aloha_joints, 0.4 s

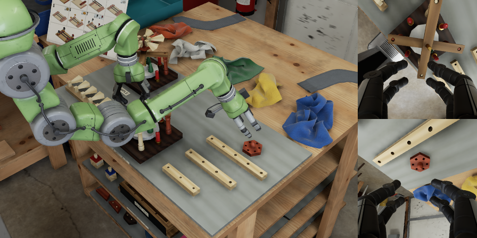R joints 15 12 38 58 144 92 78, 667 -389 1005, 45 -26 -85, 50 87 0, 55, tips 18 -38 147, 18 33 147, -18 33 147, -18 -33 147. L joints -39 -4 77 41 123 149 -60, 427 -107 1064, -3 -5 -100, 77 -64 1, 35, tips 18 26 146, 18 -26 147, -18 -25 147, -18 26 147. Torso joints 822. Base. Camera -177 -999 1885, 51 57 -64, 73 -68 -2
[-0.687, -0.063, 1.335, 0.713, 2.147, 2.592, -1.042, 0.28, 0.018, 0.026, 0.146, 0.018, -0.026, 0.147, -0.018, -0.025, 0.147, -0.018, 0.026, 0.147, 0.257, 0.206, 0.663, 1.011, 2.521, 1.611, 1.354, 0.44, 0.018, -0.038, 0.147, 0.018, 0.033, 0.147, -0.018, 0.033, 0.147, -0.018, -0.033, 0.147, 0.822, 0.000, 0.000, 0.000]

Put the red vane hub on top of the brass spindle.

[-0.338, -0.272, 1.545, 0.741, 2.267, 2.680, -1.087, 0.28, 0.018, 0.026, 0.146, 0.018, -0.026, 0.147, -0.018, -0.025, 0.146, -0.018, 0.025, 0.146, 0.228, 0.415, 0.468, 0.789, 2.511, 1.369, 1.647, 0.34, 0.018, -0.030, 0.146, 0.018, 0.030, 0.146, -0.018, 0.030, 0.146, -0.018, -0.030, 0.146, 0.819, 0.000, 0.000, 0.000]
